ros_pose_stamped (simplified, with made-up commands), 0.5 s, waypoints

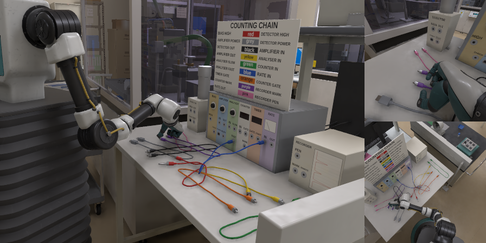R 490 -213 827, 4 53 -85, 100 -8 0, 17, tips 17 25 106, 17 69 107, 6 44 75, -10 41 67, -22 39 59. Base. Camera -551 -1000 1266, 80 53 -27, 56 -83 3
pose: {position: {x: 0.4900, y: -0.2128, z: 0.8274}, orientation: {x: -0.706, y: -0.652, z: -0.202, w: 0.186}}
gripper: {position: 0.0166}
thumb: {thumb_x: 0.0173, thumb_y: 0.0248, thumb_z: 0.1058}
index: {index_x: 0.0171, index_y: 0.0690, index_z: 0.1074}
middle: {middle_x: 0.0062, middle_y: 0.0438, middle_z: 0.0748}
ring: {ring_x: -0.0104, ring_y: 0.0406, ring_z: 0.0668}
little: {little_x: -0.0217, little_y: 0.0390, little_z: 0.0595}
base: {forward: 0.0000, left: 0.0000, turn_left: 0.000}

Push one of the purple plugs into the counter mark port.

pose: {position: {x: 0.4997, y: -0.1970, z: 0.7959}, orientation: {x: -0.706, y: -0.653, z: -0.202, w: 0.185}}
gripper: {position: 0.0162}
thumb: {thumb_x: 0.0172, thumb_y: 0.0251, thumb_z: 0.1065}
index: {index_x: 0.0172, index_y: 0.0689, index_z: 0.1074}
middle: {middle_x: 0.0062, middle_y: 0.0439, middle_z: 0.0748}
ring: {ring_x: -0.0105, ring_y: 0.0405, ring_z: 0.0668}
little: {little_x: -0.0215, little_y: 0.0390, little_z: 0.0595}
base: {forward: 0.0001, left: 0.0000, turn_left: 0.000}
